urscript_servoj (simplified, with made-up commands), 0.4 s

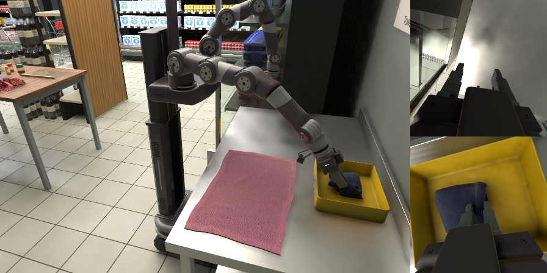R joints 19 94 -12 45 30 20 -41, 723 -379 912, 60 -3 -80, -5 -100 0, 22. L joints 15 34 24 107 0 15 -4, 397 276 962, 1 0 -100, 19 -98 0, 59. Torso joints 829. Base. Camera 521 -1278 1533, -28 83 -48, 95 31 -2
right: servoj([0.3342, 1.6471, -0.2167, 0.7851, 0.5157, 0.3413, -0.7186])
right: rq_move(196)
left: servoj([0.2557, 0.5863, 0.4266, 1.8669, 0.0071, 0.2541, -0.0678])
left: rq_move(96)
set_torso([0.829])
set_base([0.000, 0.000, 0.0000])

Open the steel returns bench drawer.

right: servoj([0.3787, 1.5987, -0.2211, 0.8094, 0.5453, 0.3815, -0.7761])
right: rq_move(137)
left: servoj([0.2605, 0.5799, 0.4370, 1.8775, 0.0005, 0.2411, 0.1722])
set_base([0.000, 0.000, 0.0001])
